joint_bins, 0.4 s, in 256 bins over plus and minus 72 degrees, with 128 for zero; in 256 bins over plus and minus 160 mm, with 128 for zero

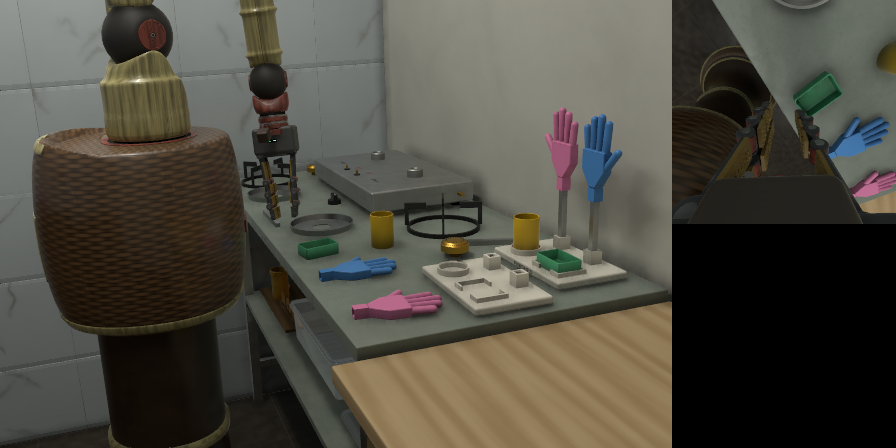R joints -33 -1 61 115 -50 11 9, 286 120 925, 5 -14 -99, 96 -28 8, 30. Torso joints 379. Base. Camera 216 -1432 1322, 11 96 -27, 99 -13 -5

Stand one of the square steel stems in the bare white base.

107 160 93 135 140 116 113 57 128 128 128 128
